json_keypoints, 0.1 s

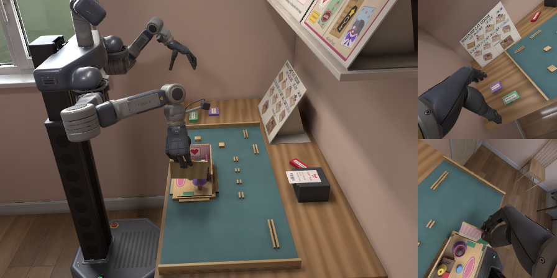R 406 -367 1007, 14 31 -94, -8 -94 -32, 0, tips 15 38 124, 24 52 125, 6 54 125, -10 43 56, -22 42 51. L 366 367 1091, 0 0 -100, -100 0 0, 96, tips 15 12 123, 21 -106 124, 4 -106 125, -13 -107 122, -28 -104 102. Base. Camera 479 -1438 1697, 0 87 -49, 100 -2 -4
{"right": {"points": [388.9, -403.2, 1120.4, 406.7, -357.1, 1010.5, 405.0, -376.0, 1004.2], "thumb": [14.9, 38.0, 124.3], "index": [23.6, 52.3, 125.5], "middle": [5.8, 53.7, 125.2], "ring": [-10.0, 43.2, 55.8], "little": [-21.7, 41.7, 51.1]}, "left": {"points": [366.4, 367.1, 1211.1, 308.2, 366.9, 1091.2, 424.2, 366.9, 1091.0], "thumb": [15.1, 12.0, 123.1], "index": [21.1, -105.7, 124.2], "middle": [4.0, -106.2, 125.3], "ring": [-12.5, -106.9, 121.5], "little": [-28.1, -104.4, 102.2]}, "base": [0.0, 0.0, 0.000]}

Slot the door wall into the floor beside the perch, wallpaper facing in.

{"right": {"points": [394.9, -399.5, 1076.8, 412.9, -353.4, 967.0, 411.1, -372.6, 960.5], "thumb": [17.1, 53.7, 118.5], "index": [21.7, 43.4, 122.6], "middle": [5.4, 47.0, 122.0], "ring": [-10.1, 43.5, 55.6], "little": [-21.3, 41.7, 51.1]}, "left": {"points": [367.5, 367.2, 1210.6, 309.3, 367.1, 1090.7, 425.3, 367.1, 1090.5]}, "base": [-0.1, 0.1, 0.000]}
